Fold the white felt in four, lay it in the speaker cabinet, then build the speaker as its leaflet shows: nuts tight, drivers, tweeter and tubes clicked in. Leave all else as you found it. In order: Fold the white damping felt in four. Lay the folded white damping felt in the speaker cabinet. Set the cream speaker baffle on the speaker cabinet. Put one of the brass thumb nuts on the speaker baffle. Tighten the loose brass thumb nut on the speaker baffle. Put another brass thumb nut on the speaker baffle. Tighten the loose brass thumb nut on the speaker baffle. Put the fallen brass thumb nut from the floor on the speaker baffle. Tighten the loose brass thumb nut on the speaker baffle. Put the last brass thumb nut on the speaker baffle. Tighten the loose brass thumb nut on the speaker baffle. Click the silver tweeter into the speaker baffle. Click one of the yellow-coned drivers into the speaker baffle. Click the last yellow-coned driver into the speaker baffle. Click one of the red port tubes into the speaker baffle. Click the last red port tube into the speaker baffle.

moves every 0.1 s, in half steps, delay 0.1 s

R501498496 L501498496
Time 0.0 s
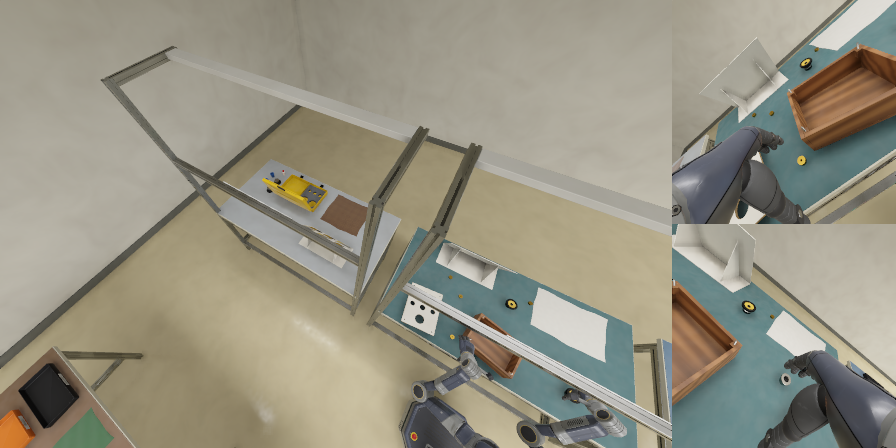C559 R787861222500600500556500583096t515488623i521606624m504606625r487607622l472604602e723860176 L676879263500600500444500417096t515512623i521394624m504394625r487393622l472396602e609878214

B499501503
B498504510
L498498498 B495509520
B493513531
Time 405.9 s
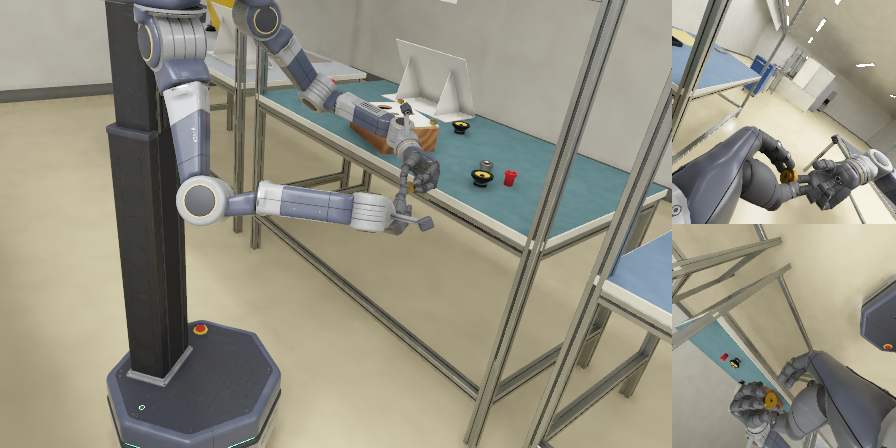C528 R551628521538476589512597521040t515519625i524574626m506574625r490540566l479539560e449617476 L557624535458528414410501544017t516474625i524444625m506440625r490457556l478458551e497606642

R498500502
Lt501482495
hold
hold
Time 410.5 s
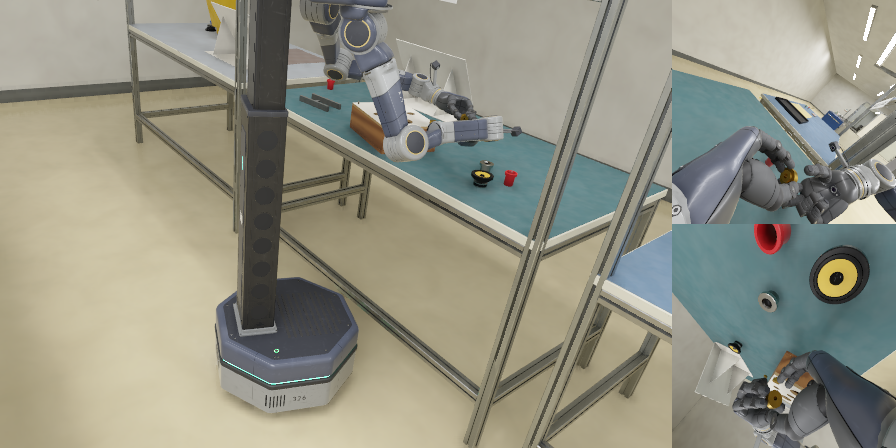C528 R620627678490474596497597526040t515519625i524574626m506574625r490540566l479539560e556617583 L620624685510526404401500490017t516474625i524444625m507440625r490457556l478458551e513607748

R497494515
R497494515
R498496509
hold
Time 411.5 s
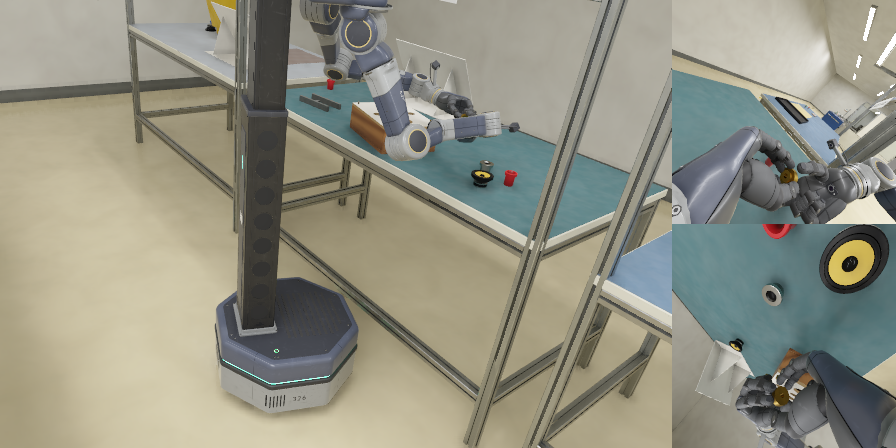C528 R619626682490474596497597526032t515523625i524570626m506571625r490540566l479539560e558617584 L620624685510526404401500490017t516474625i524444625m507440625r490457556l478458551e513607748

Rt500504500i500493500m500495500
Rt500505500i500493500m500495500
Rt500505500i500498499m500495500
Rt500500499m500495500
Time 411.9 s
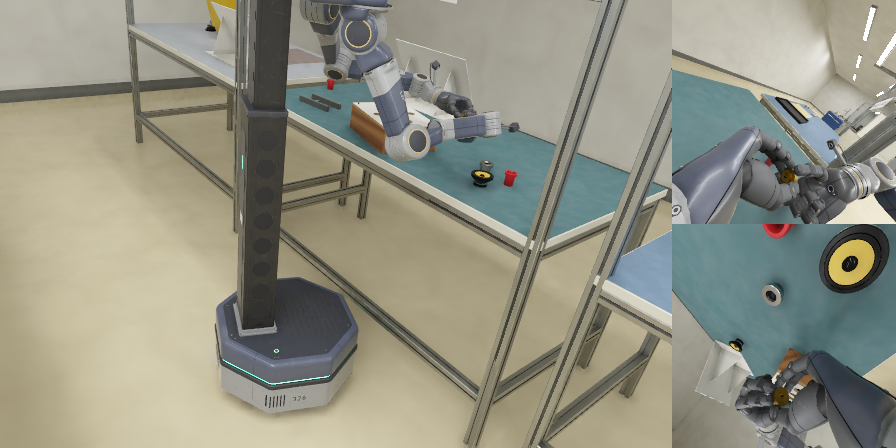C528 R619626682490474596497597526022t515528625i524564626m506565625r490540566l479539560e558617584 L620624685510526404401500490017t516474625i524444625m507440625r490457556l478458551e513607748

Rt500504498i499494498m500498499
Rt500510497i498490498m500496498r500501498l500501498
Rt501514497i498490498m500495497r500500497l501500497
Rl501500497
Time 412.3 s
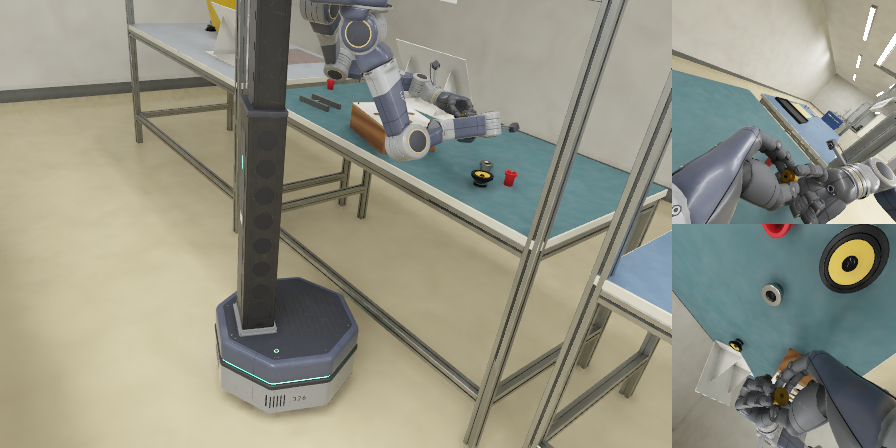C528 R619626682490474596497597526020t515528624i524562626m506563625r490540566l479539559e558617584 L620624685510526404401500490017t516474625i524444625m507440625r490457556l478458551e513607748

Rr500500497l501501497
Rr500500497l501500497
Rl500500498
Rr500500497l500500498
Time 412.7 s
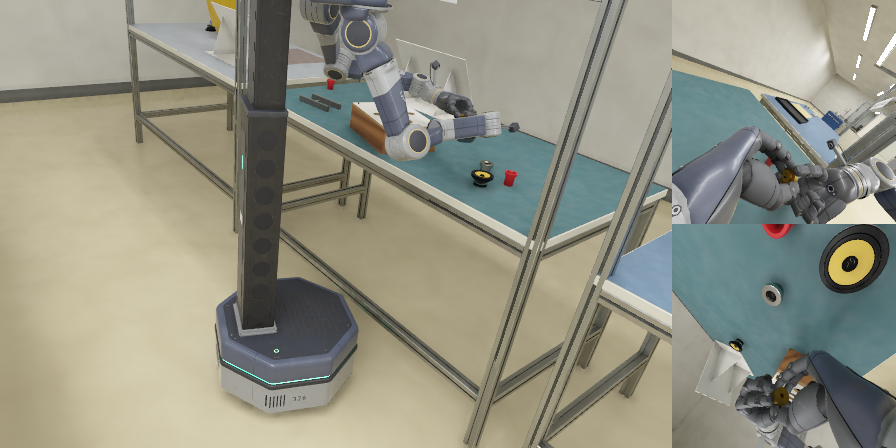C528 R619626682490474596497597526019t515529624i524562626m506563625r491540562l479540555e558617584 L620624685510526404401500490017t516474625i524444625m507440625r490457556l478458551e513607748

Li498508498m499508497
hold
Rr499501498l500501498
R496496501
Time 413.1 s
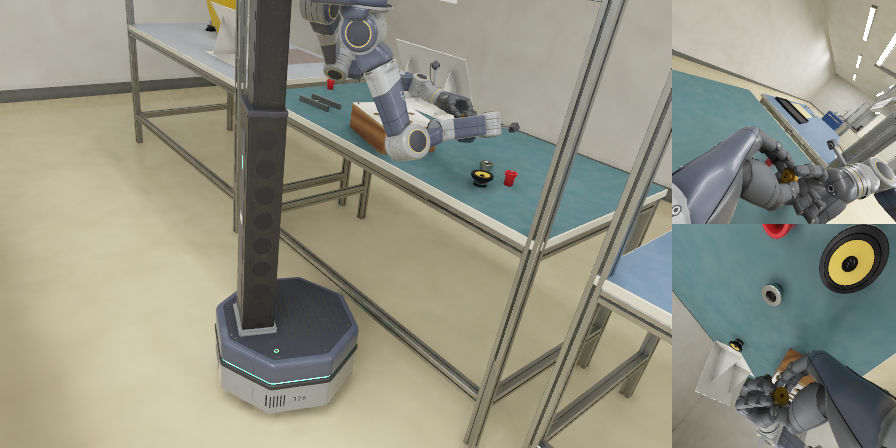C528 R619626682490474596497597526019t515529624i524562626m506563625r491540559l479540553e558617584 L620624685510526404401500490017t516474625i524444626m506440625r490457556l478458551e513607748

Lt500490498i499504498m500504498
Ri499490497r500501499l500501499 Lt500499500i500500499m501500500
R498498498 Lt500501500i500498500m500498500
Lt500502499i500497500m500497500
Rr500501499 L496496511t500503499i500496500m499496500
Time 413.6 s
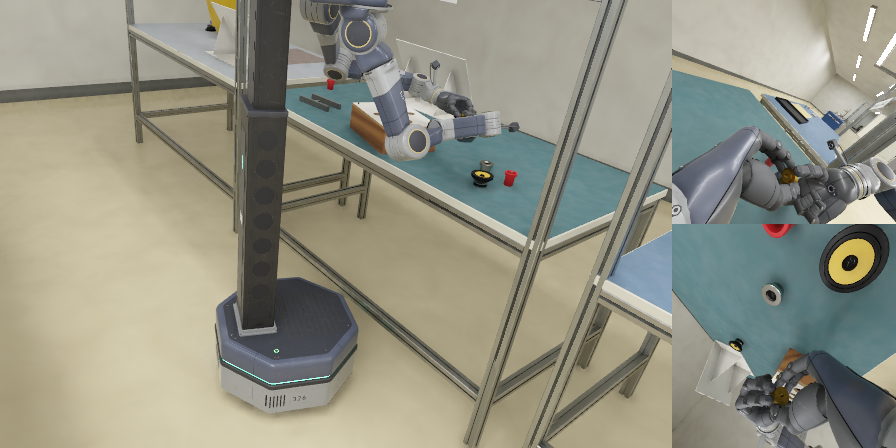C528 R619625682490474596497597526019t515529624i525562626m507563625r490541557l478541551e558617584 L620624685510526404401500490020t516476626i525443626m507439625r490457556l478458551e513607748

L494490532t500506499i501488500m500492500r500501502l500501501
L490486553504500499500t499507500i499485500m500488500r500503504l501503503
L483486562514502499500t499502500i499488500m500491500r500501505l500501504
L476488568525504501500t499499500m500496500r500501503l500501503e486458545
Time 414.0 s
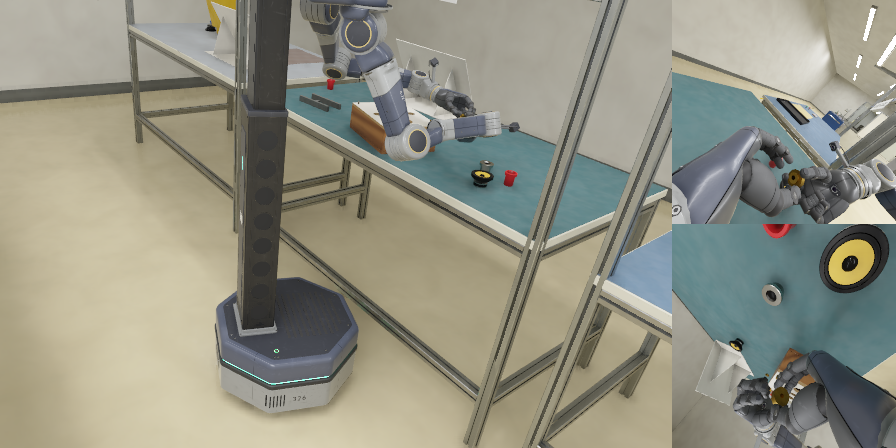C528 R619625682490474596497597526018t515529624i525562626m507563625r490542556l478541551e558617584 L619623692510527404401500490035t516481625i525432626m506431625r490458558l478459552e511606750

L471490571533504502500r500499504l501501505e483446552
L476492557529504501500e485456539
L487494527t500499500r500499503l501500504e495478517
Lr500500502l500500502
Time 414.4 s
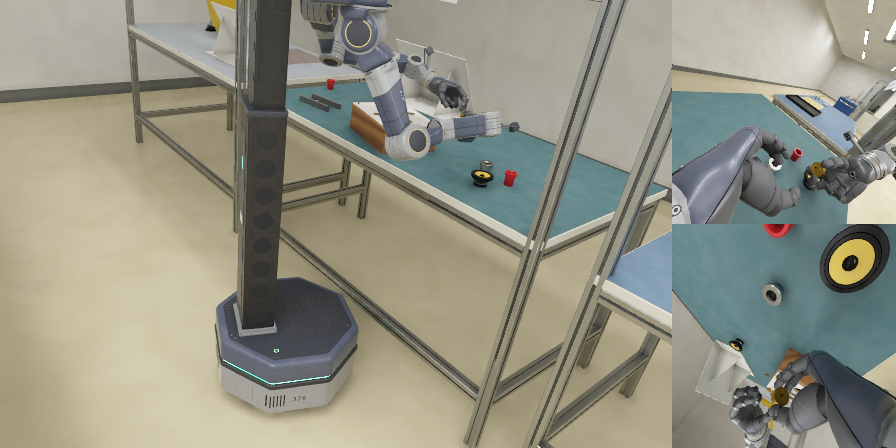C528 R619625682490474596497597526018t515529624i525562626m507563625r490542556l478541551e558617584 L614622706508546411400501492039t515480625i524426626m506427625r490458563l479461557e506597759

hold
Lr500501501
Li500501500r500501501
hold
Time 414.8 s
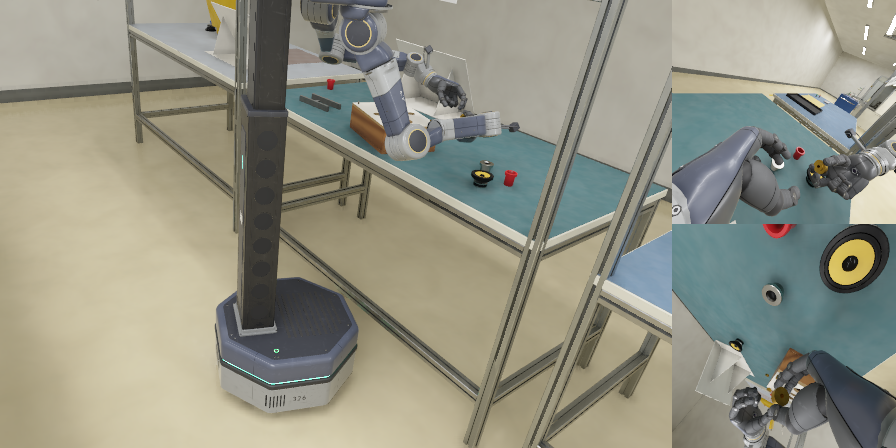C528 R619625682490474596497597526018t515529624i525562626m507563625r490542556l478541551e558617584 L614621707507546412400501493038t515480625i524427626m506427625r490459565l478461559e506596760

L500498498r500501501
Rt503513496r500501499
hold
L498498498
hold
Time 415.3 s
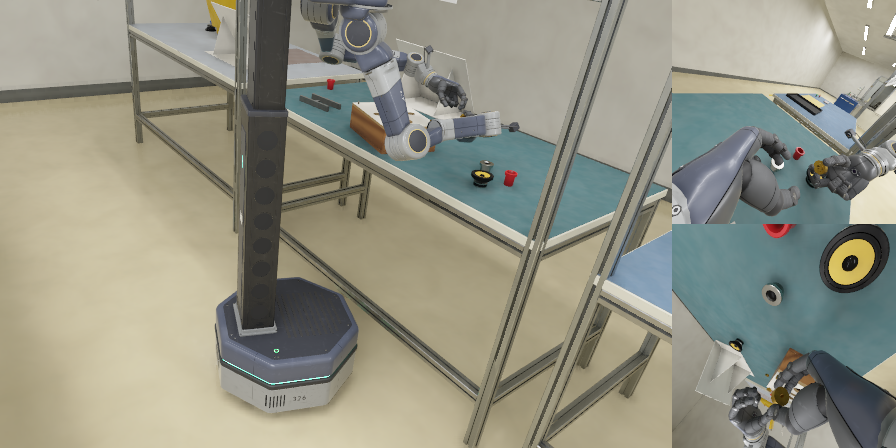C528 R619625682490474596497597526018t515529624i525562626m507563625r490543556l478541551e558617584 L614621707507546412400501493038t515480625i524427626m506427625r490460566l479461559e507596759

L494498503504500499500
R496500491499496494500 L485496529516502499500
R495502483497490486500 L475492560531502500500
R495502487496484478500 L467492573539504501500e479442539
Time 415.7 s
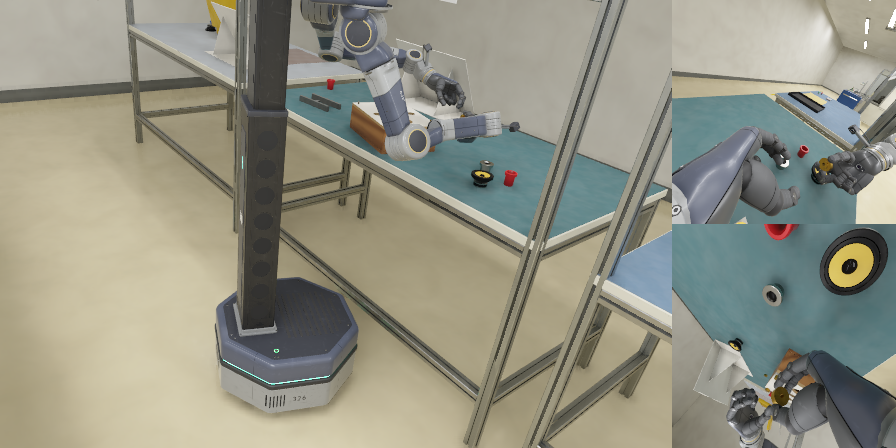C528 R619626681487475596499597525018t516529624i525562626m507563625r490543556l478541551e558617584 L612621712507554416400502494038t515480625i524427626m506427625r490460566l479461559e505594761

R495500495495480472500 L467492573539506501500e480440536
R494496501494478471500 L469492573539506501500e481446528
R492496501494478471500 L469492573539504501500e480452522
R492496501494478471500 L467492571539504501500e477450521
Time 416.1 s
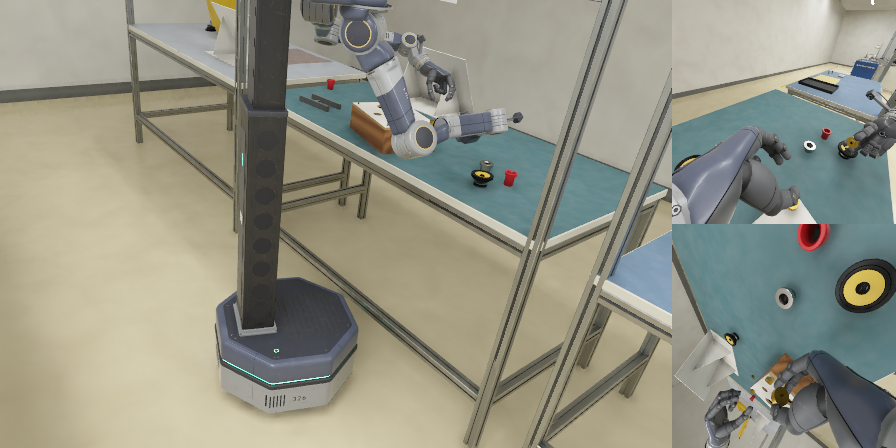C528 R617626680468483593515596523018t516529624i525562626m507563625r490543556l478541551e561614583 L605621729504576435400503498038t515480625i524427626m506427625r490460566l479461559e500582768

R490498502494478469500 L466494570539504501500e479452518
R491496504494478469500 L469494571539506501500e480454514
R491494504492478471500 L469494571539506501500e482456512
R491496504492478471500 L469494571539504501500e481458510
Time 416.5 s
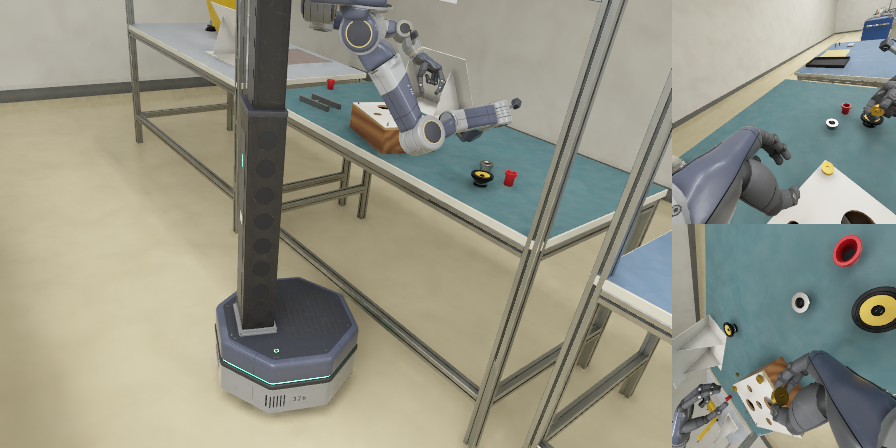C528 R615626681450497587533592522018t516529624i525562626m507563625r490543556l478541551e566611583 L599620746502591459400503502038t515480625i524427626m506427625r490460566l479461559e494572772

R491496504494478471500 L468494569537504501500e477466506
R490494502494478471500 L469496571537504501500e483464505
R490494502494478469500 L471502571537504501500
R489494504494476469500 L473504574531496500500
